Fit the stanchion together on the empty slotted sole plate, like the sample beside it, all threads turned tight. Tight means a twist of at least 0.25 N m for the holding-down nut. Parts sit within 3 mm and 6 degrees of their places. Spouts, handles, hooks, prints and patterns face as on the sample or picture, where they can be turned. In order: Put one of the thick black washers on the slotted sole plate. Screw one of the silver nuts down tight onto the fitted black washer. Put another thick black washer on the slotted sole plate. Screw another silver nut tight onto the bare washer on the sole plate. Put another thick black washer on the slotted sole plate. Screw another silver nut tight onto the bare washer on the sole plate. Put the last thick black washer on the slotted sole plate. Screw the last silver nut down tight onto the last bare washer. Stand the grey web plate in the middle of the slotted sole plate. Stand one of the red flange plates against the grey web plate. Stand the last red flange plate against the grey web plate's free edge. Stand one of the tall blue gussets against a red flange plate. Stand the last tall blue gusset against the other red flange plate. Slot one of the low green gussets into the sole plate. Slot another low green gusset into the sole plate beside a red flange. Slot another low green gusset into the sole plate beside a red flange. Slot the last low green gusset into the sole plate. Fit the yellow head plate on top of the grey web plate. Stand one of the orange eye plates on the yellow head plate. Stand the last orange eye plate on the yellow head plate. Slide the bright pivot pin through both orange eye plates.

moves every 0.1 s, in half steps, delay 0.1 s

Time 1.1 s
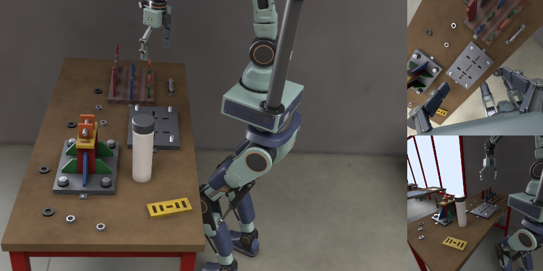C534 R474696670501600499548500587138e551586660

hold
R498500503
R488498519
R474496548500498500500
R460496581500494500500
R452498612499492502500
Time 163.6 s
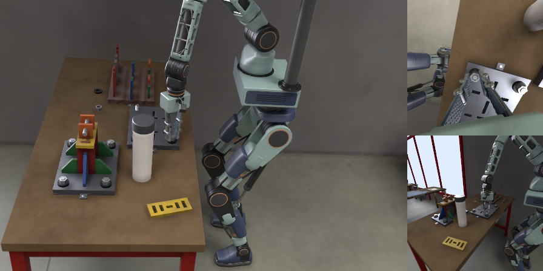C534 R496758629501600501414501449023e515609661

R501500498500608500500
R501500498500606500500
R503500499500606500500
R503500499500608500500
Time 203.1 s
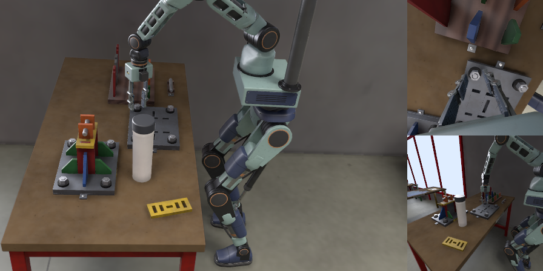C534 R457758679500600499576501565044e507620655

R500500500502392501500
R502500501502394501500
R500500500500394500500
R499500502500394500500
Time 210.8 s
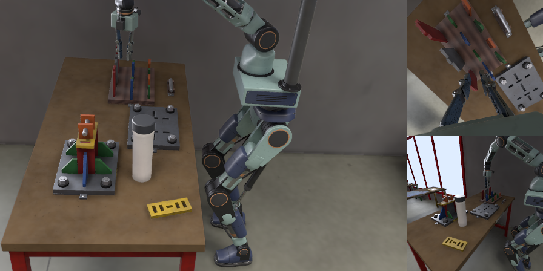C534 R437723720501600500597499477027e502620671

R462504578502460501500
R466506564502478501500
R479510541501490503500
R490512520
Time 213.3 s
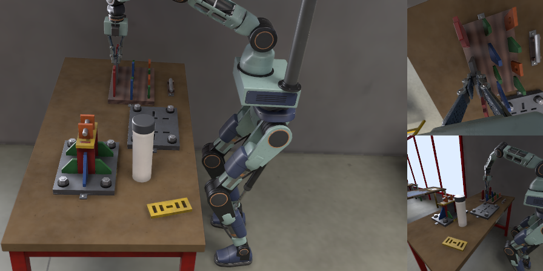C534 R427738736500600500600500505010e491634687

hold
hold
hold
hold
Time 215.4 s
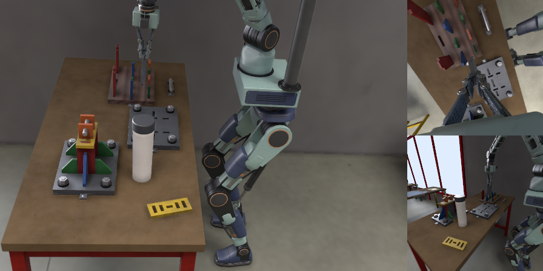C534 R462710693499600500600501494009e531598660

R543534404498500499500
R541536403498496499500
R536536402500490500500
R531536403500486500500
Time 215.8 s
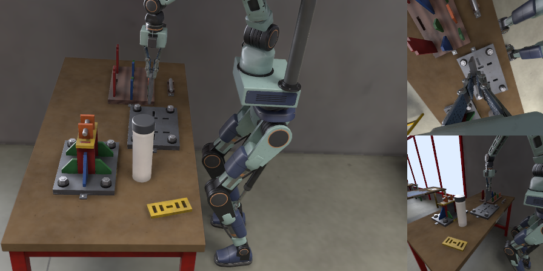C534 R472720672500600500600500495009e539597653

R525532412498484499500
R522528429498484499500
R512522455498488499500
R506514480
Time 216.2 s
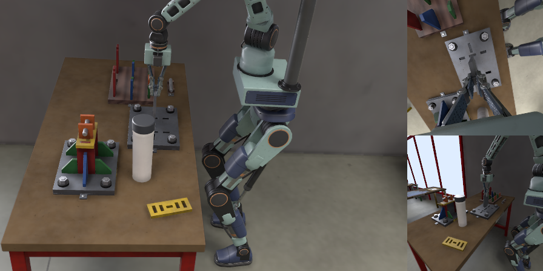C534 R477729655500600500600500507009e542599646

R500502496500498500500
R500494500
hold
hold
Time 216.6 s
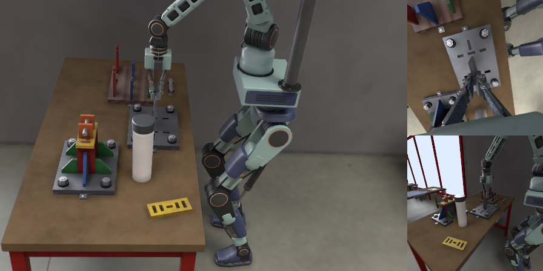C534 R477731653500600500600500508009e541601645

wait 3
R498500506
R496508510
R497510508
R501504503
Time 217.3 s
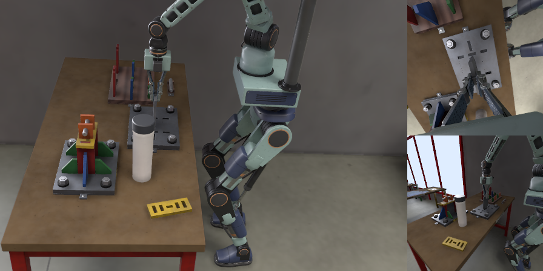C534 R476733655500600500600500508009e539601645

R502504501
R502508501
R500510500
R500508500
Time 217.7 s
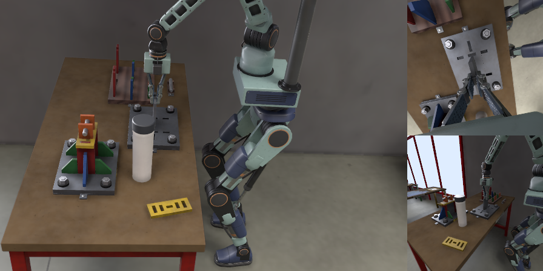C534 R476736655500600500600500509009e537603644

hold
R502494501
hold
hold
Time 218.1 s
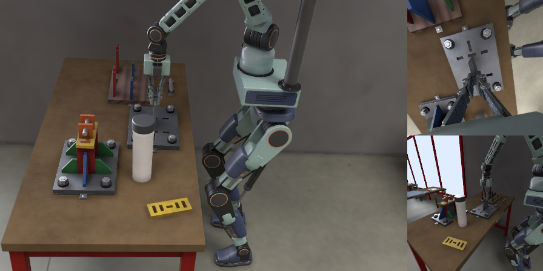C534 R476738655500600500600500508009e536604643

R500502500501500498515
hold
hold
hold
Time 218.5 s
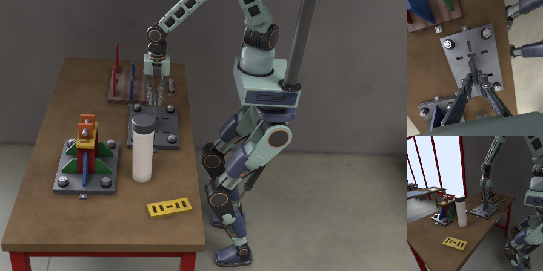C534 R476738655501600500600499508023e536604643

hold
hold
R500488500
R502468501
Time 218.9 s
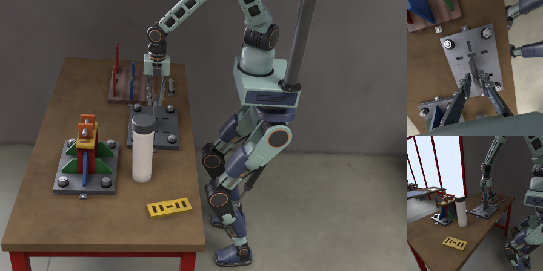C534 R476738655501600500600499508024e536604643

R498450503499502502540
R495436508500504500540e532478513
R480444523500500500540
R464466538500488500536
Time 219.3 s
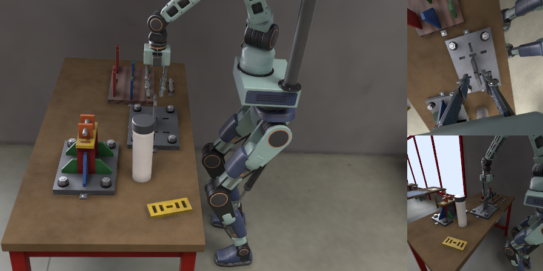C534 R475726656500600500600500507042e541600646

R451486554501474498500
R448494559501458498500
R447498561502446501500
R445498560501436503500
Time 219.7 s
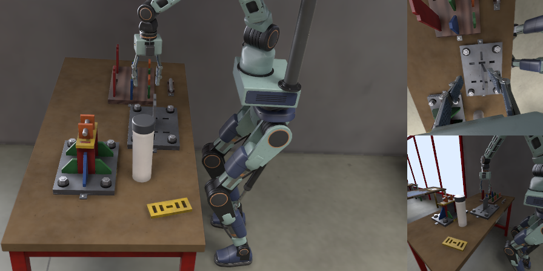C534 R465723667501600500595499530072e535600651

R446498558500432500500
R449500558500432500500
R449500558500430500500
R448498559502428501500
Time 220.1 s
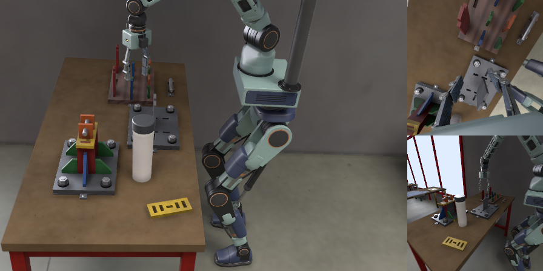C534 R454723680501600500569500573072e524603659

R449498558501428503500e461518539
R449500558499426502500
R445500560500430500500
R441500567500440500500
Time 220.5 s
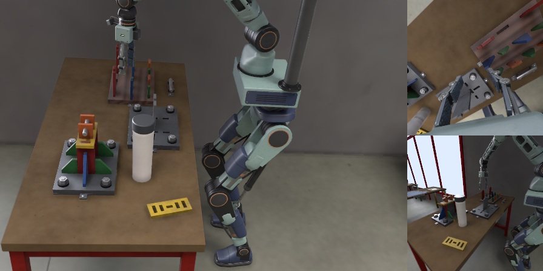C534 R442723692500600500521500598072e515606669

R442502565500456500500
R447504561502472501500
R460508543501486503500
R479512522
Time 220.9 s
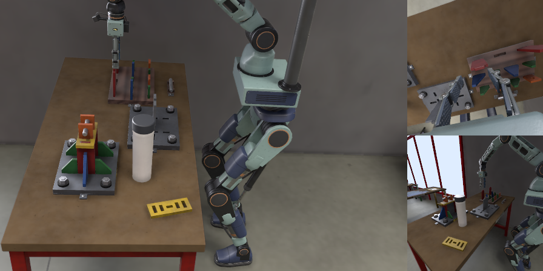C534 R430723706501600500492500600072e505614679

R492510509
hold
R500502500
hold
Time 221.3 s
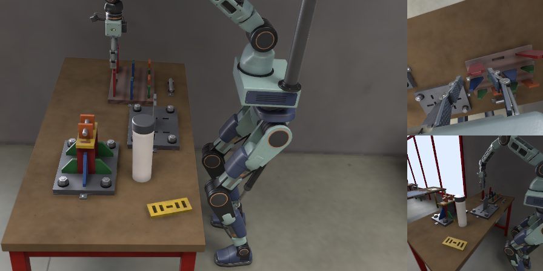C534 R429725708500600500491500600072e503617681

hold
hold
hold
R502510504501502498500
R502522508
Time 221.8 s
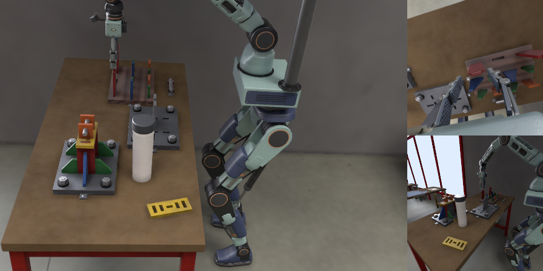C534 R429725708500600500492500600072e503616681

R500536507499502497500
R501542503
R500548500
R501544498
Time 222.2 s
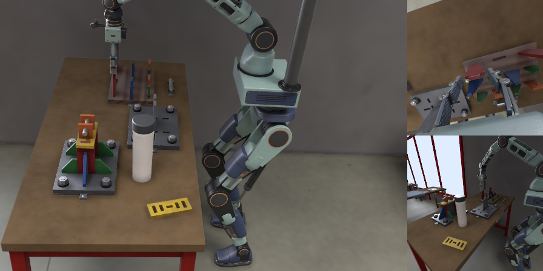C534 R429733709502600500493500600072e500620681

R500530500
R500514500
hold
hold
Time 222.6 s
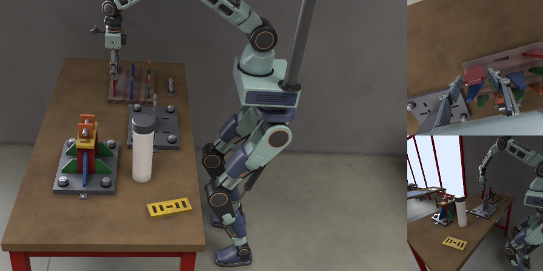C534 R429739709502600500493500600072e498623682

R500500500500500500475
hold
hold
hold
hold
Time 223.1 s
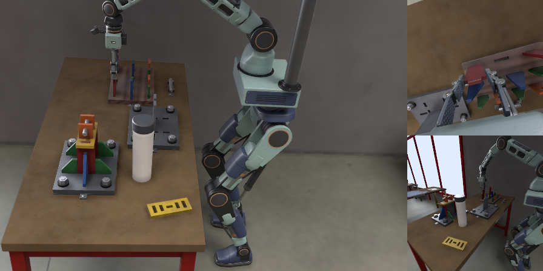C534 R429739709502600500493500600057e498623682

hold
hold
hold
hold
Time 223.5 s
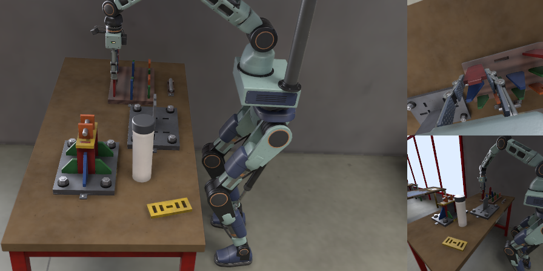C534 R429739709502600500493500600056e498623682

hold
R500482500
R502464497502498501500
R511448479502490501500
R528442456500478500500
